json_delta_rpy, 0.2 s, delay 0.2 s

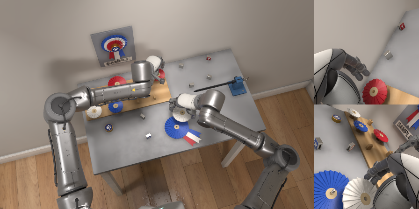R 608 -65 61, 0 0 -100, 42 91 0, 83, tips 11 2 134, 26 101 136, 7 101 135, -11 46 62. L 777 66 93, 3 -2 -100, -96 26 -3, 83, tips 10 -1 134, 26 -100 136, 7 -100 135, -11 -44 71. Base. Camera 55 -12 1328, 42 5 -91, 9 -100 -1

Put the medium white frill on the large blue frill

{"right": {"grip": 0.66, "thumb": {"thumb_x": 0.0, "thumb_y": 0.0, "thumb_z": 0.9}}, "left": {"position": {"x": 4.7, "y": -0.3, "z": -2.7}, "rotation": {"roll": 0.0, "pitch": 0.3, "yaw": 0.2}}}
